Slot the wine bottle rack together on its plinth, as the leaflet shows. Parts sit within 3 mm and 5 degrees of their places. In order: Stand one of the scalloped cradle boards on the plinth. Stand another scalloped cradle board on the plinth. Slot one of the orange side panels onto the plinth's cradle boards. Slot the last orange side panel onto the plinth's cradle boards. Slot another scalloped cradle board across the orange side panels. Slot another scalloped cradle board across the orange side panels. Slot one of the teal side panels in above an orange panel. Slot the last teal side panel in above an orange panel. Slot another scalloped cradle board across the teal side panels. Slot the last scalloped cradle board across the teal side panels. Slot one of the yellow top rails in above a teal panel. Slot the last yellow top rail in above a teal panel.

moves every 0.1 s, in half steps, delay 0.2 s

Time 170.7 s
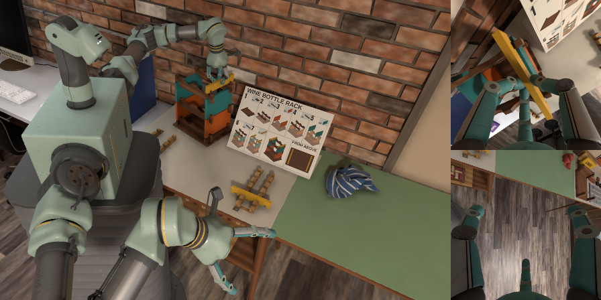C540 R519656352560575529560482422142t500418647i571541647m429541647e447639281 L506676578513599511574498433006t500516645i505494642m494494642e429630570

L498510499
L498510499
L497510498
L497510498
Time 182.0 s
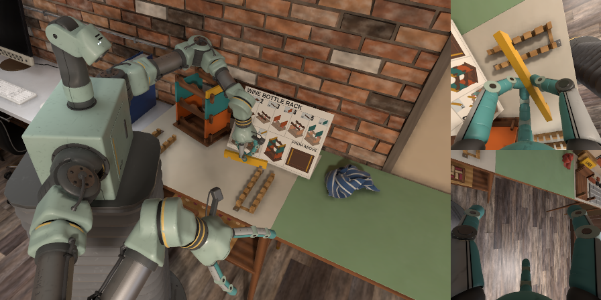C540 R519656352560575529560482422142t500418647i571541647m429541647e447639281 L534708493516599495469500405006t500516645i506494642m494494642e483629546

L437410607499470502500i490518489m512520486
L437412607499470502500
L437416610500468500500
L436420611500468500500i492518490m511520487
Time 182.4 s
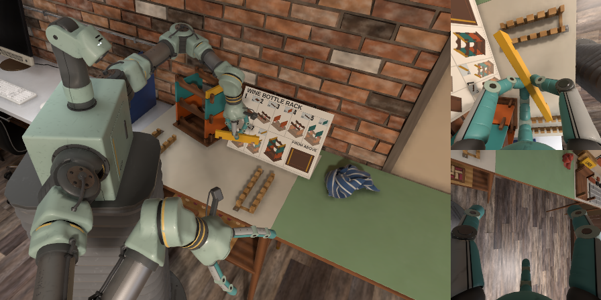C540 R519656352560575529560482422142t500418647i571541647m429541647e448640281 L525694510517599497485500401006t500516645i506494642m494494642e466623558

L435422613500468500500
L434426615500468500500
L433430616502468501500
L432436618502466501500t500474483i493518490m510520487
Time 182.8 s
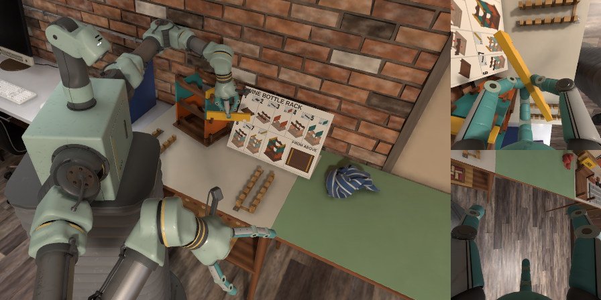C540 R519656352560575529560482422142t500418647i571541647m429541647e448640281 L515682527517598500502500400006t500516645i506494642m494494642e448623565

L431440620502466501500
L429446621500464500500i494518491
L428450623500464500500m509521488
L428456627500464500500
